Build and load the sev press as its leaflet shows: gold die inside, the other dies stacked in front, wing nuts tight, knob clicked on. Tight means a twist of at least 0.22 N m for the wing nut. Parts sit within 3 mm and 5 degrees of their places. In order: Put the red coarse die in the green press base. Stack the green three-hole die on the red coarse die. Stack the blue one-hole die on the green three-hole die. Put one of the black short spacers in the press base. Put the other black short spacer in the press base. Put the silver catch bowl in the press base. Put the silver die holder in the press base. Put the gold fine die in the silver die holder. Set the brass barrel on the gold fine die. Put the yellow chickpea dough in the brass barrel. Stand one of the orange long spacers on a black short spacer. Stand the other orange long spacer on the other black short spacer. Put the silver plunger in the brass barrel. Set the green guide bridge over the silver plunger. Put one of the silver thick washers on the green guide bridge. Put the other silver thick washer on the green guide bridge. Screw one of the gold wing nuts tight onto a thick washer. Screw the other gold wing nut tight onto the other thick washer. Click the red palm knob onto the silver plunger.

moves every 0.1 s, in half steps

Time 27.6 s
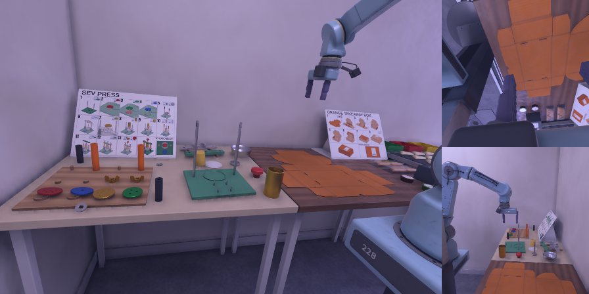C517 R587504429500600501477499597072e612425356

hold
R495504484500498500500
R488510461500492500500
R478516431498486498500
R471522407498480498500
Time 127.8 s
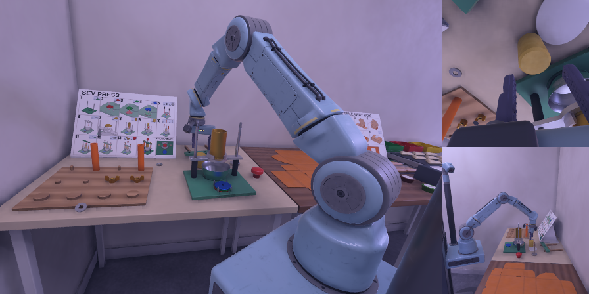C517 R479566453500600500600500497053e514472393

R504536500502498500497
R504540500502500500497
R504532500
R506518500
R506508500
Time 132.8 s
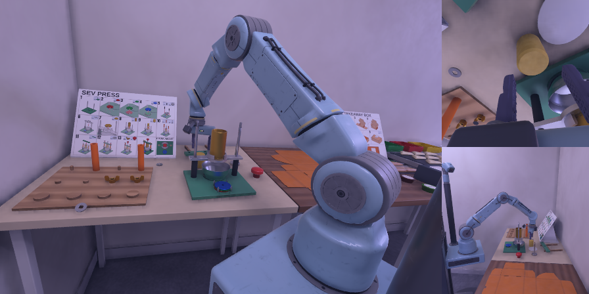C517 R479567452500600500600500497053e514473393

R502544502
R502536500
R504520500
R506508500
hold
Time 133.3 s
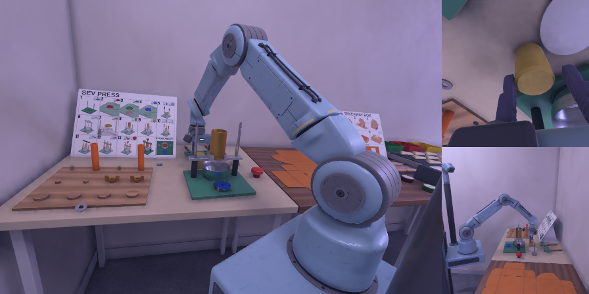C517 R480575452500600500600500497053e513476395

R502500500
R502500500502500500485
hold
R500500500500500500500
hold
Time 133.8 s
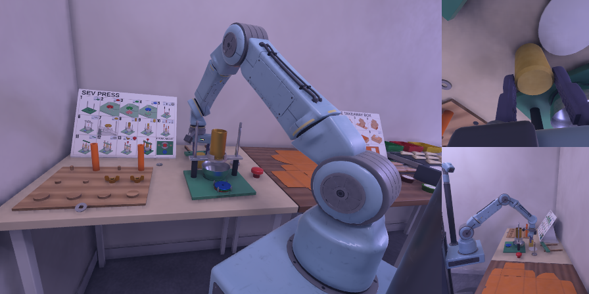C517 R480575452500600501600500497041e513476395

R500500500500500500494
hold
hold
R498500500500500500490
hold
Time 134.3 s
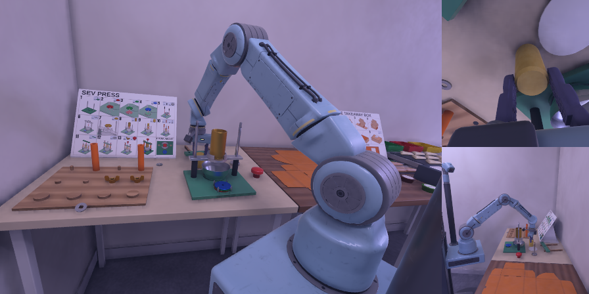C517 R480575453500600501600500497036e513476395

R500500500500500500504
hold
hold
R500500500500500500497
hold
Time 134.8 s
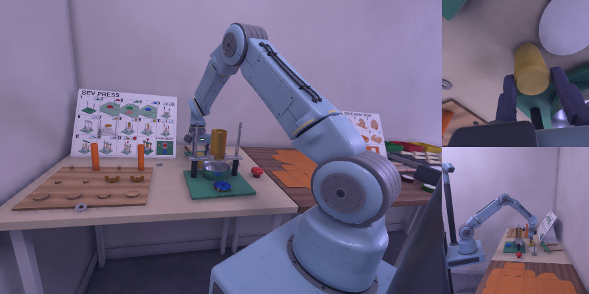C517 R480575452500600501600500497040e513476395

hold
hold
R500488500
R500476500
R500468500
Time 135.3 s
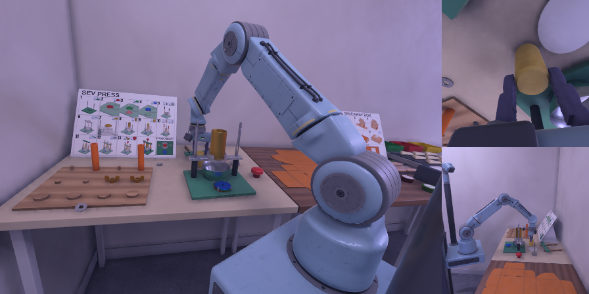C517 R480574452500600501600500497038e513475394

R500472500
R500482500
hold
hold
hold
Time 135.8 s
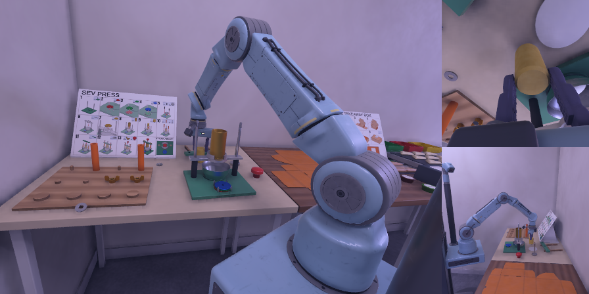C517 R480569452500600501600500497038e514473393

R498484500
R498470500
R500464500
R502468500
R500480500
